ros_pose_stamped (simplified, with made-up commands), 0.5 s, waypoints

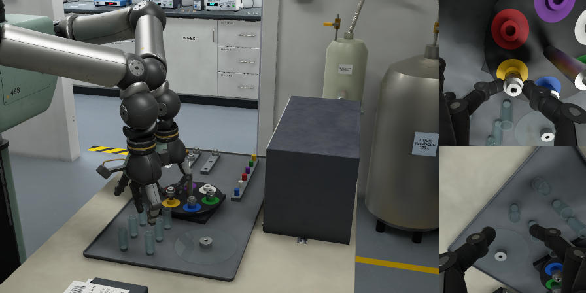R 586 -230 120, -1 0 -100, -78 62 1, 40, tips 0 -30 145, 23 101 131, 0 28 147, -23 101 131. L 559 -37 74, 1 4 -100, 94 34 2, 18, tips 0 19 144, 23 -83 143, 0 -16 145, -23 -79 145. Base. Camera 1036 -1081 670, -29 88 -38, 95 31 0
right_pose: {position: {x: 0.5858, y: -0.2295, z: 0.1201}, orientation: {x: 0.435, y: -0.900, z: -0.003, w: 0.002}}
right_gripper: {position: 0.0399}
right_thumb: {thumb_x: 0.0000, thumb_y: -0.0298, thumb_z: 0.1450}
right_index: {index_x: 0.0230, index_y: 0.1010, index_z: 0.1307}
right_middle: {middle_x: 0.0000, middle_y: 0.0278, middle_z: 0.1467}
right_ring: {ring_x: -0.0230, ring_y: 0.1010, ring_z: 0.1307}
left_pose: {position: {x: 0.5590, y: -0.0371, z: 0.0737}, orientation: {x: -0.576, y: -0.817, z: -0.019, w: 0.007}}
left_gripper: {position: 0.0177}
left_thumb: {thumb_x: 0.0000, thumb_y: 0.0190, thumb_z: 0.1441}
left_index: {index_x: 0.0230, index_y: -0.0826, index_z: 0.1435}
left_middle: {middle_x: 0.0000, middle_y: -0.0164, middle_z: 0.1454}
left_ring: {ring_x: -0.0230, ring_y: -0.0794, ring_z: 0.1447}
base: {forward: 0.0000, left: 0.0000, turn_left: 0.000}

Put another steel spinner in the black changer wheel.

right_pose: {position: {x: 0.5863, y: -0.2282, z: 0.1201}, orientation: {x: 0.435, y: -0.900, z: -0.002, w: 0.002}}
right_gripper: {position: 0.0403}
right_thumb: {thumb_x: 0.0000, thumb_y: -0.0295, thumb_z: 0.1455}
right_index: {index_x: 0.0230, index_y: 0.1024, index_z: 0.1294}
right_middle: {middle_x: 0.0000, middle_y: 0.0274, middle_z: 0.1465}
right_ring: {ring_x: -0.0230, ring_y: 0.1024, ring_z: 0.1294}
left_pose: {position: {x: 0.5590, y: -0.0371, z: 0.0597}, orientation: {x: -0.576, y: -0.817, z: -0.018, w: 0.006}}
left_gripper: {position: 0.0035}
left_thumb: {thumb_x: 0.0000, thumb_y: 0.0084, thumb_z: 0.1399}
left_index: {index_x: 0.0230, index_y: -0.0829, index_z: 0.1433}
left_middle: {middle_x: 0.0000, middle_y: 0.0002, middle_z: 0.1384}
left_ring: {ring_x: -0.0230, ring_y: -0.0798, ring_z: 0.1445}
base: {forward: -0.0001, left: 0.0000, turn_left: 0.000}
